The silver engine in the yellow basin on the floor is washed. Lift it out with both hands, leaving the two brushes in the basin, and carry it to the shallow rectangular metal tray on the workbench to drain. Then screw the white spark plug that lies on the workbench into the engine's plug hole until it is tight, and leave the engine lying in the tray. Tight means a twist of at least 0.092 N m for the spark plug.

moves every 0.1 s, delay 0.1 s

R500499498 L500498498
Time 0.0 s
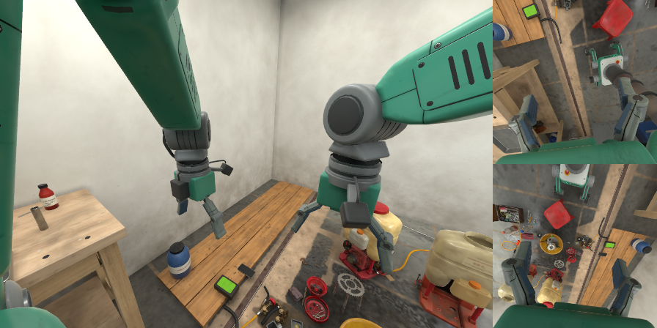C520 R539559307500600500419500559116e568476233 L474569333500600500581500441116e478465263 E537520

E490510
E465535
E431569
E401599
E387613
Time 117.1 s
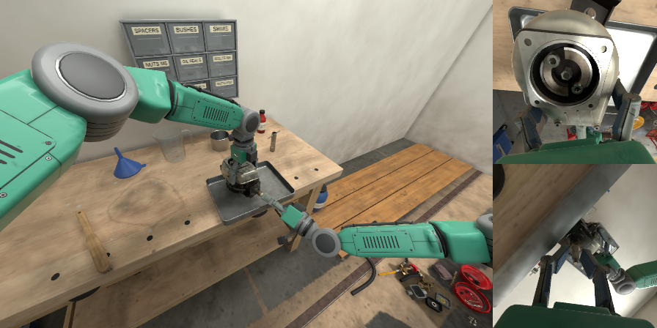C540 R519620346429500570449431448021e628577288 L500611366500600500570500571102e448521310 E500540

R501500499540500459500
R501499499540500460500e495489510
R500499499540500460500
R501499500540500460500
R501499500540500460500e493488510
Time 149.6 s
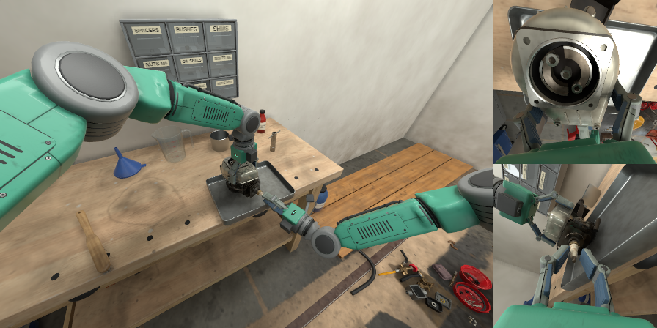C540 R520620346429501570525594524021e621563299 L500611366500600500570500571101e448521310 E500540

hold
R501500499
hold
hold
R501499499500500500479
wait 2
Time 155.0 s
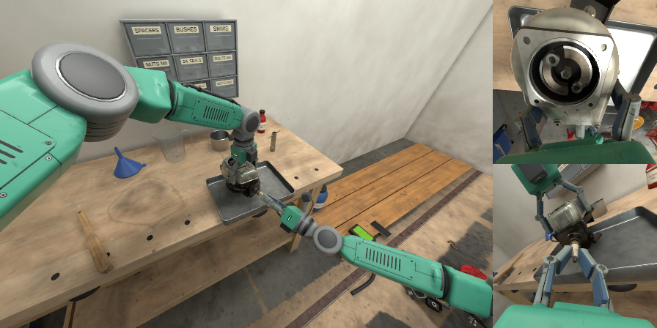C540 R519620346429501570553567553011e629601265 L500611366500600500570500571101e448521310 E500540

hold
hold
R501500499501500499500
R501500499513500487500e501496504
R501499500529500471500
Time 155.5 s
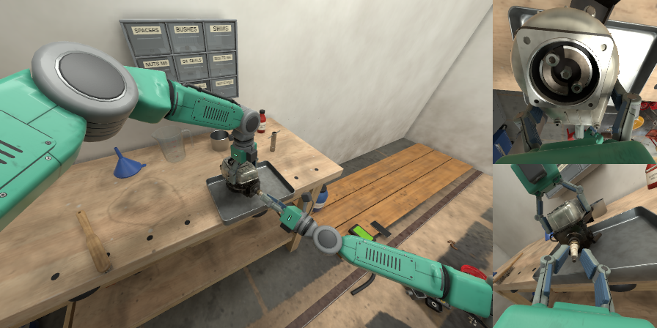C540 R519620346429501570555564554021e629601266 L500611366500600500570500571101e448521310 E500540

R501499500538499462500
R501499500540499460500
R501500499540499460500e502487514
R501500499540499460500
R501500499541499460500
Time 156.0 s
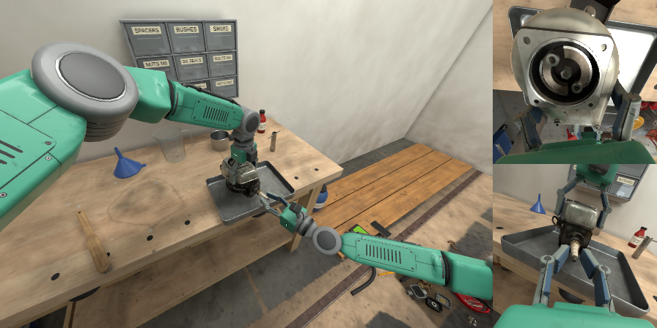C540 R519620346429501570569482570021e630594272 L500611366500600500570500571101e448521310 E500540

R502499500541500460500
R501500500540500460500e499488511
R501499500540499460500
R501499500541499459500
R501499500541500459500
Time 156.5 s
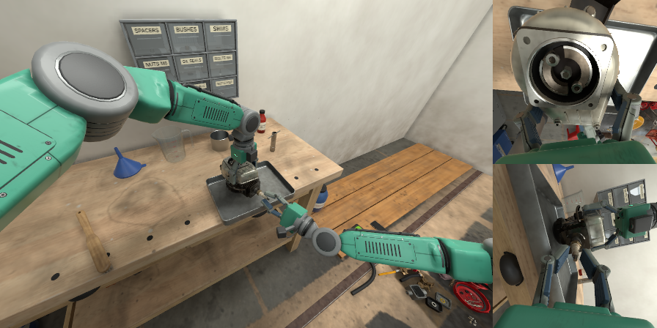C540 R519620346429501570523406525021e631587279 L500611366500600500570500571101e448521310 E500540

R500500499540500460500e498489511
R500500499540499460500
R501500499540499460500
R501499500540500460500e497489510
R501499499540500460500
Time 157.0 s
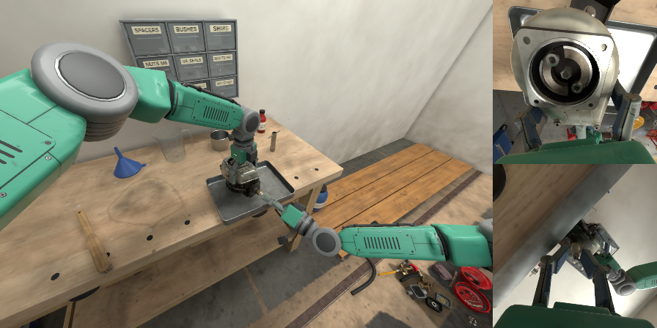C540 R520620346428501570454424454021e630580285 L500611366500600500570500571101e448521310 E500540

R501500499540499460500
R501499500541499460500e495487511
R501500500541500459500
R501499499540500460500
R500499499540500460500e493488511
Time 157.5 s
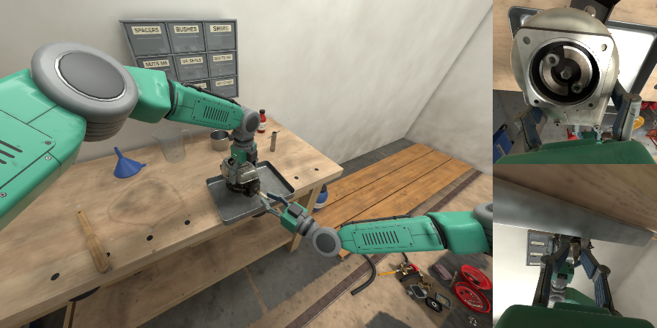C540 R520620346429501570431518430021e627574290 L500611366500600500571500571101e448521310 E500540

R500499499540500460500
R501500499540499460500
R501499500541499460500e492487510
R501500500541500459500
R501500499540500460500
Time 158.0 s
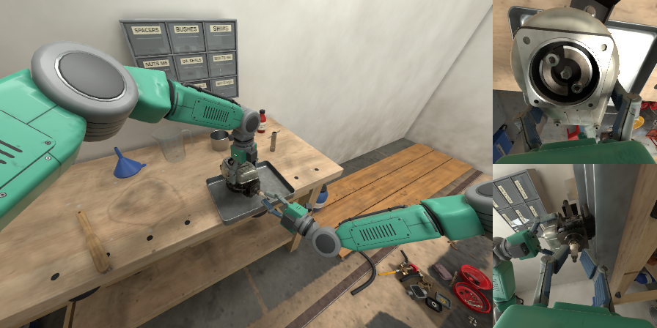C540 R520620346428501570477594475021e624567296 L500611366500600500571500571101e448521310 E500540

R500499499539500461500e489487511
R501499499527500473500
R501499499512500488500
R501500499
hold
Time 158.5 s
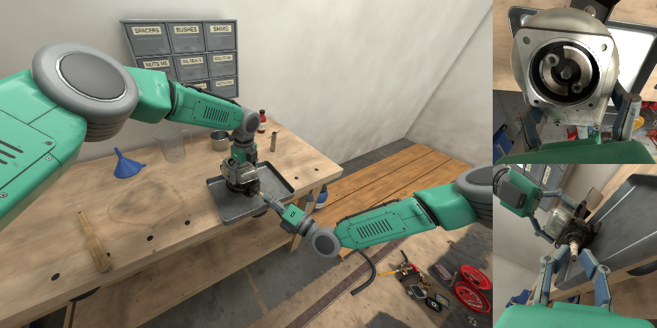C540 R520620346429501570530591529021e620562300 L500611366500600500571500571101e448521310 E500540

hold
hold
R501499499500500501479
hold
hold
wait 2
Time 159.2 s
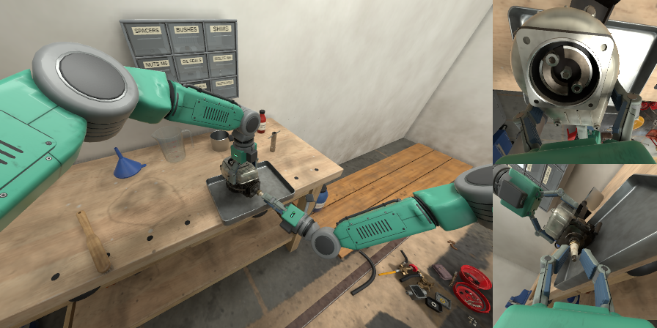C540 R520620346429501570529591529016e619562300 L500611366500600500571500571101e448521310 E500540

hold
R501500500498500502500
R501500500493500507500
R501500500488500511500
R501500500486500513500
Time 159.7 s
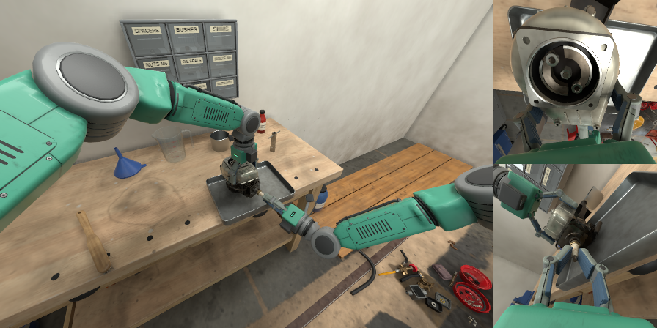C540 R520620346429501570525594525012e620562300 L500611366500600500570500571101e448522310 E500540

R501500500486500513500
R501500500487501513500
R501500500483501518500e505510494
R501500500472501528500
R501500500468500532500
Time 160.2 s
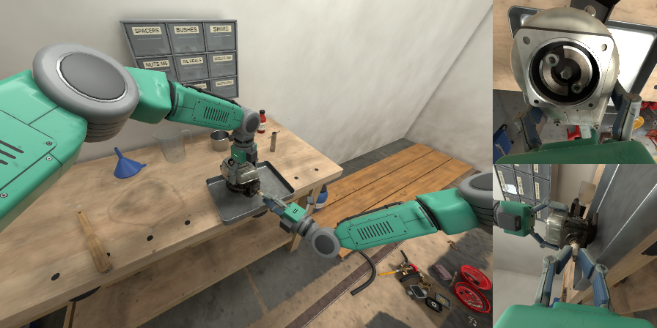C540 R520620346429501570499600498012e622565298 L500611366500600500570500571101e448522310 E500540

R501500500475500525500
R501500500482501518500
R501500500486501514500e503507495
R501500500487500513500
R501500500487500513500
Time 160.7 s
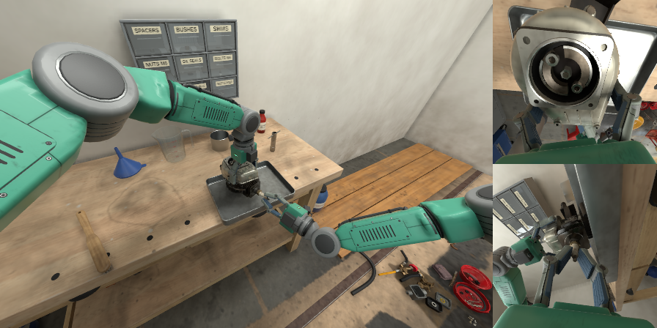C540 R519620346429501570458580456012e625569294 L500611366500600500570500571101e448522310 E500540

R501500500487500514500
R501500499487501514500
R501500500487501513500
R501500500487500513500
R501500500486500513500
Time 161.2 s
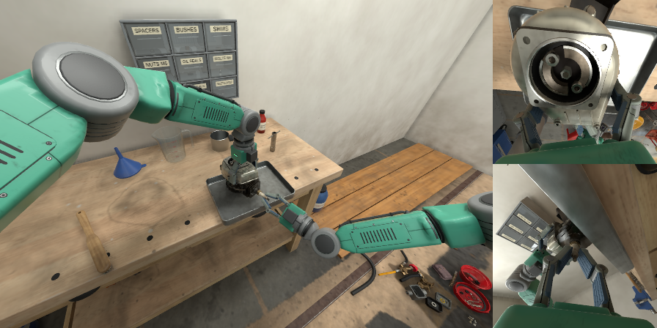C540 R519620346429501571442557442012e626571293 L500611366500600500570500571101e448521310 E500540

R501500500486500513500e503507495
R501500500483500518500
R501500500473501528500
R501500500464501536500
R501500500460501540500e504513489
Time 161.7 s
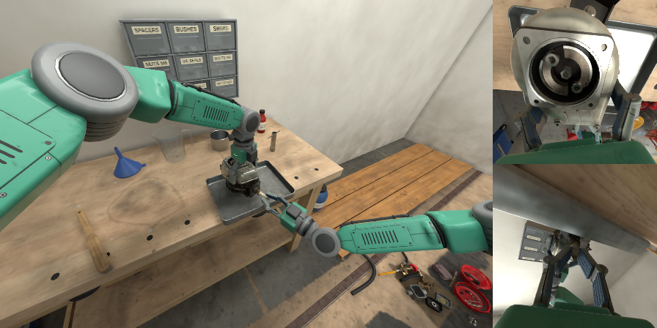C540 R519620346429501570430513430012e627574290 L500611366500600500570500571101e448521310 E500540

R501500500465501536500
R502500500476501524500
R501500500486500513500
R501500500491500509500
R501500500492500509500
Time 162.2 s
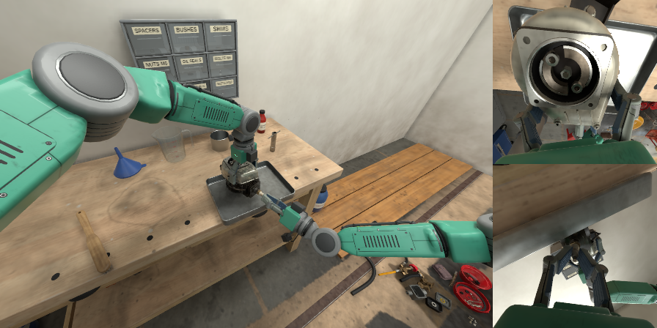C540 R519620346429502571442443443012e629579286 L500611366500600500570500571101e448522310 E500540

R501500500491500509500
R501500500488501512500
R501500500482501518500e502509493
R502500500476501524500
R502500500474500527500
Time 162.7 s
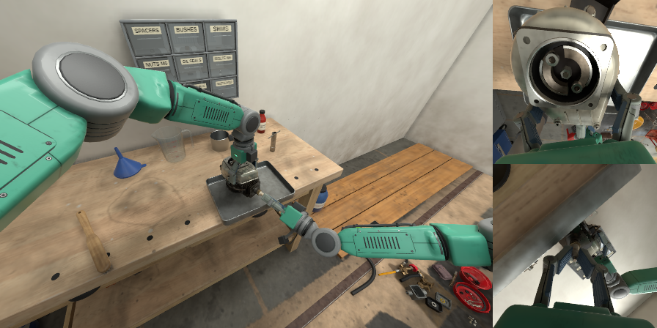C540 R519620346429501571457420458012e630581284 L500611366500600500570500571101e448521310 E500540

R501500500473501527500
R501500500473501527500
R502500500473501527500
R502500500474500527500e501510490
R501500499474500527500
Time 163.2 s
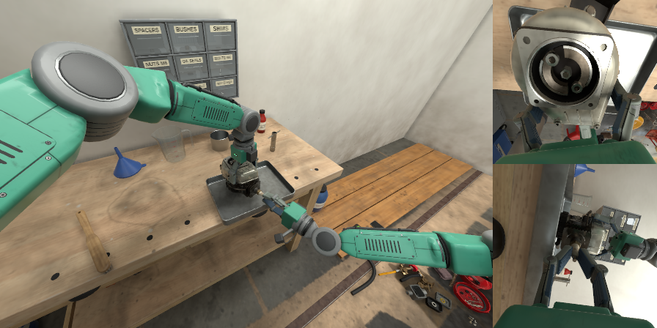C540 R519620346429502571507401510011e631586279 L500611366500600500570500571100e448521310 E500540

R501500499473501527500
R501500499473501527500
R501500499473500527500e500511490
R501500499476500524500
R501500499483500518500
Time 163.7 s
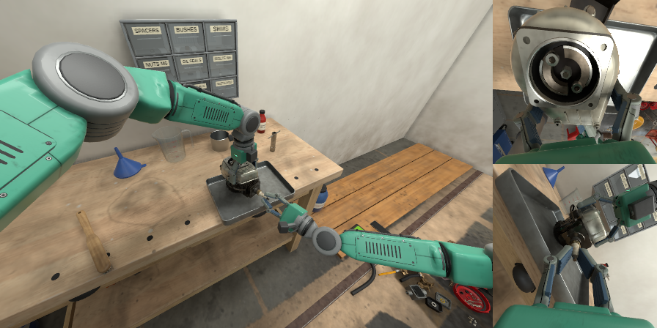C540 R519620346429502570550431552011e631591275 L500611366500600500570500571100e448521310 E500540

R501499500503500498500 L501499500
hold
R501499500504500495500
L501500499
hold
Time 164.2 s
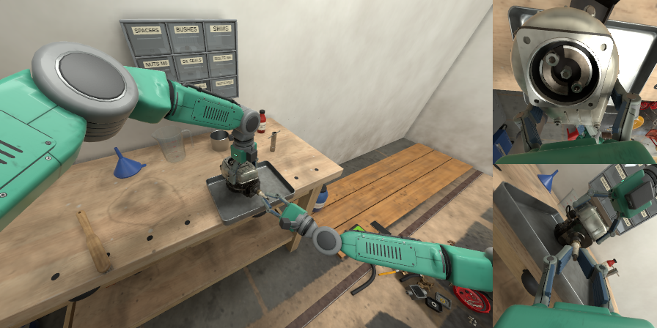C540 R520620346429502570551432553011e631591275 L500611366500600500570500571101e448521310 E500540

R501500499500500500518
hold
hold
hold
hold
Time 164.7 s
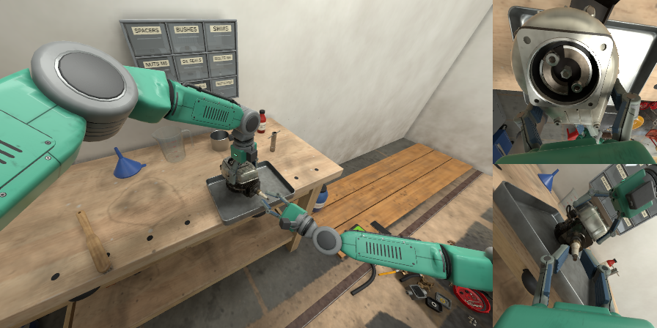C540 R519620346429502570551432553029e631591275 L500611366500600500570500571101e448521310 E500540

hold
R501499500
hold
R501499500500500501500
R501500499496500505500
R500500499491500510500
R500500499489500513500
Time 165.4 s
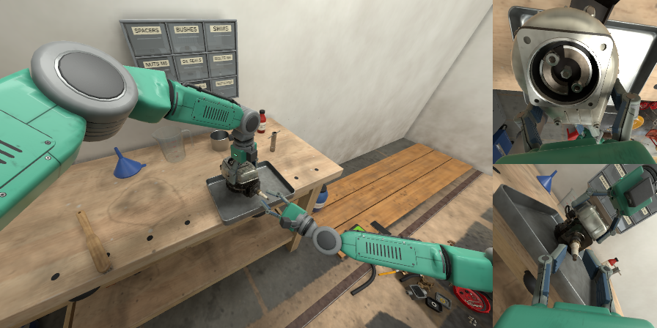C540 R520620346429502570554437556030e631591275 L500611366500600500570500571101e448521310 E500540

R500499499488500514500
R501499500488500514500
R500499500489500513500
R497500503493501509500e494508498
R493500506
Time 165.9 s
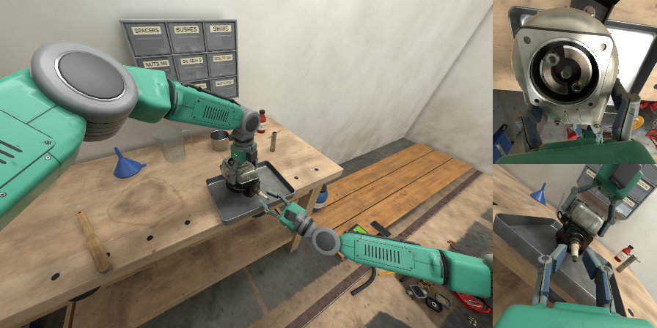C540 R519620347429500570566465566030e630594273 L500611366500600500570500571101e448521310 E500540

R492500508499500501500
R492499509
R495499506
hold
hold
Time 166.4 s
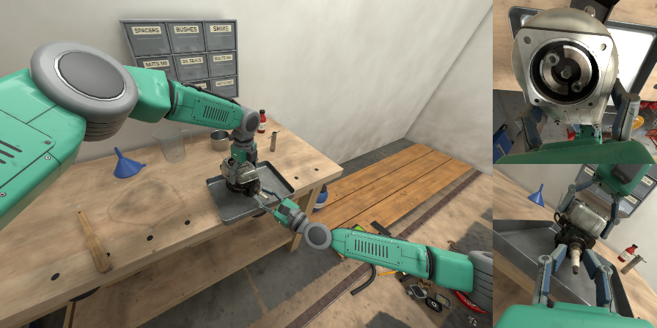C540 R515620350429499570567467567030e626596275 L500611366500600500571500571101e448521310 E500540

hold
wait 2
R502500500
R502501500
hold
hold
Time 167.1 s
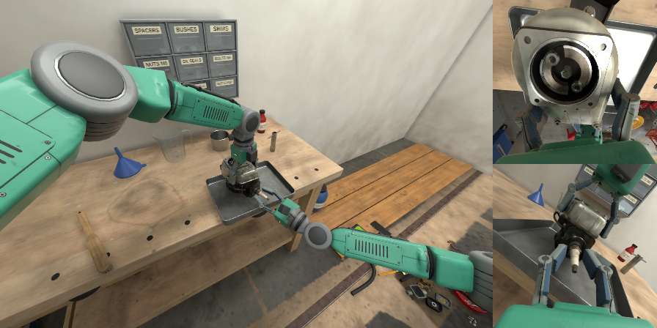C540 R515620350429500571567467567030e626596275 L500611366500600500571500571101e448521310 E500540

hold
R501499499500500500470
hold
hold
R501500500
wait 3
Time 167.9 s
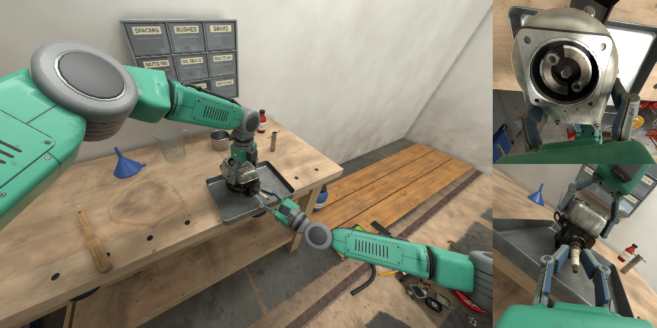C540 R515620350429500570567467567021e626596275 L500611366500600500570500571101e448521310 E500540

hold
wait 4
R501499500498500502500
R501499500494500506500
R501499500491500509500
R501500500490500511500
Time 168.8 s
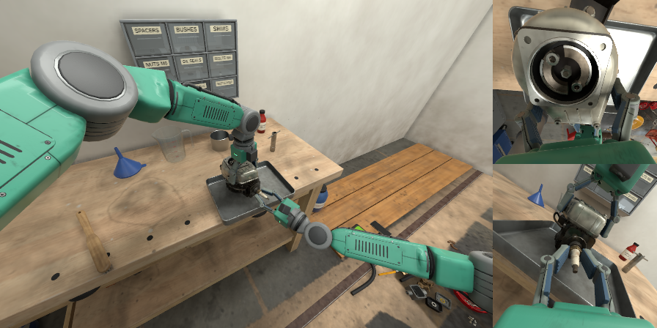C540 R515620350429500570568474569021e626596275 L500611366500600500570500571101e448521310 E500540

R501500500491500510500
R501500500494500507500 L501501499500500500490
R501499500496500504500
R501499500496500503500
R501499500496500503500
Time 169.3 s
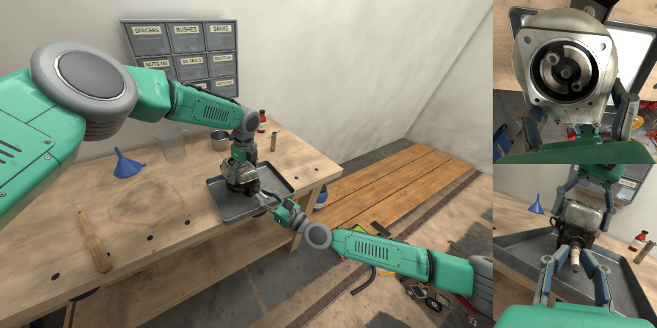C540 R515620350429500570570491571021e626598273 L500610366500600500570500571101e448521310 E500540

R501499500497500504500
R501500500496500505500
R501500500493500507500e498506495
R501500500491500509500
R501499500490501510500
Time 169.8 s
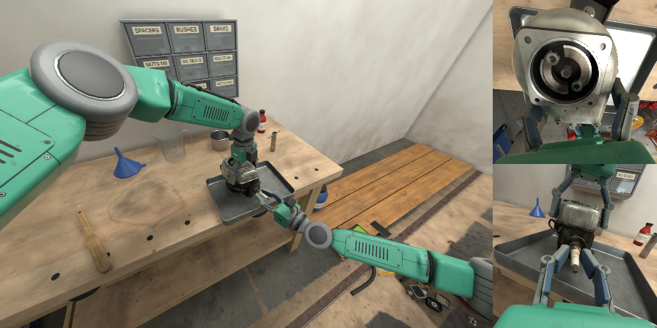C540 R515620350429500570570502571021e625599272 L500610366500600500570500571101e448521310 E500540

R501499500490501511500
R501499500490500511500
R501500500491500510500
R501500500491500509500
R501500500492500508500
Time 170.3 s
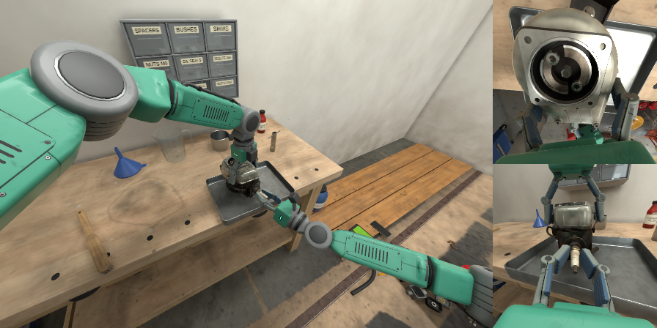C540 R515620350429500571567530568019e624602269 L500610366500600500570500571101e448521310 E500540

R501500500503500497500 L501500500
hold
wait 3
R501500500500500500516 L501500500500500500515
hold
hold
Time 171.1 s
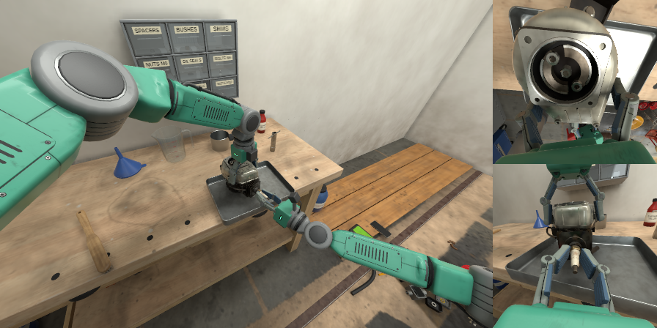C540 R515620350429500570567529568019e625601270 L500610366500600500570500571100e448521310 E500540

hold
R501499499
hold
R505499494 L501492498
R513500487 L501481499
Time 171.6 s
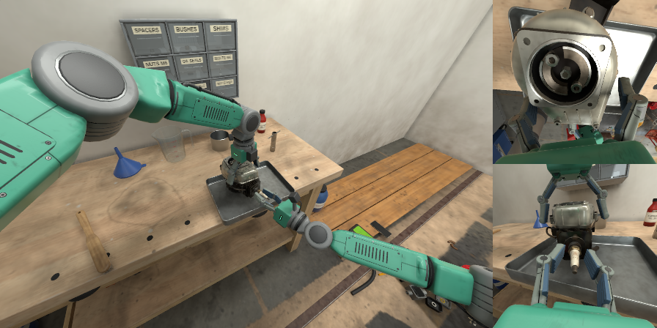C540 R515620350429500570567529568035e625601270 L500611366500600500570500571116e448521310 E500540

R520499480 L502472499
R524498477 L503469497
R523496477 L506469494
R520491480 L509471490
R517489483 L512476488e500485495
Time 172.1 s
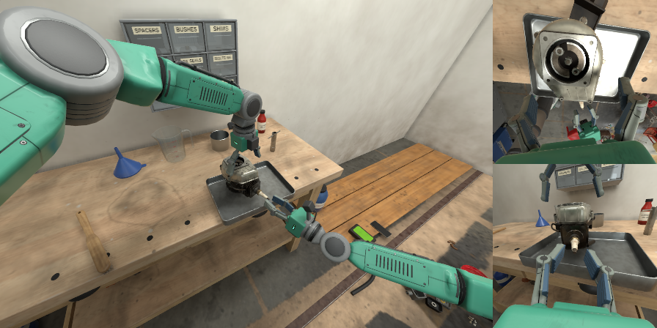C540 R526619340429500571568529568035e636597261 L501596365500600500570500571116e447511307 E500540

R514489487 L512481488
R509492491 L509488491
L505494496
R501499499
hold
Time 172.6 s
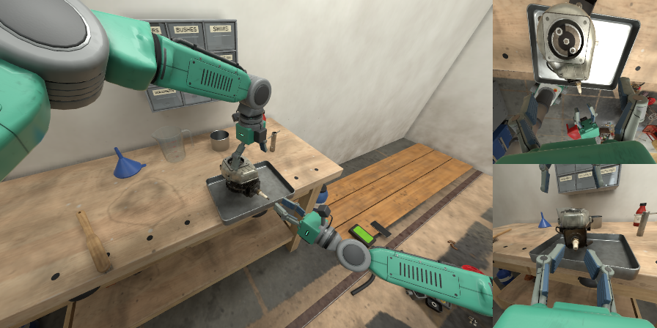C540 R530615335429500570568529568035e641593258 L505589361500600500570500571116e448507306 E500540

hold
hold
hold
B498499500
B495497499
B490496498
